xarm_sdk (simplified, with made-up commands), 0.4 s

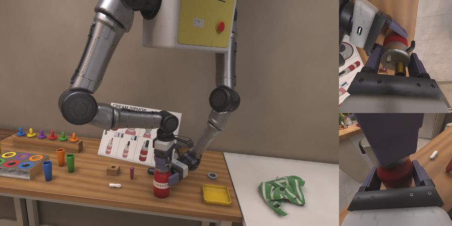R -15 79 82, -9 99 -9, 100 9 -1, 73. L -16 85 153, -1 -1 -100, -48 88 0, 65. Base. Camera -625 607 606, 72 -63 -29, -64 -77 7
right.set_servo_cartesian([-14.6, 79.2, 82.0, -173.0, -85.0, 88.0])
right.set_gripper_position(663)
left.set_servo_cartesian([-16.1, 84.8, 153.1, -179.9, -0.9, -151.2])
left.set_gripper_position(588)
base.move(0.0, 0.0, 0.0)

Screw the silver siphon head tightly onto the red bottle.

right.set_servo_cartesian([-15.0, 79.8, 81.9, -179.9, -85.0, 95.0])
right.set_gripper_position(543)
left.set_servo_cartesian([-13.4, 86.0, 151.9, -179.8, -0.4, -203.6])
left.set_gripper_position(476)
